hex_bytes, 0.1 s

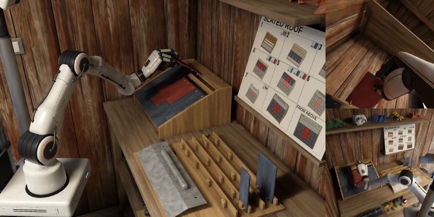R 44 626 1749, 92 19 33, 18 -98 5, 1, tips 21 54 176, 34 76 178, 9 76 178, -14 60 80, -31 60 72. Base. Camera 928, -2 46 89, 100 4 0

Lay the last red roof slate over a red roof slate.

800800800800800800FFF800800800800800800800800800800800800800800800800800800
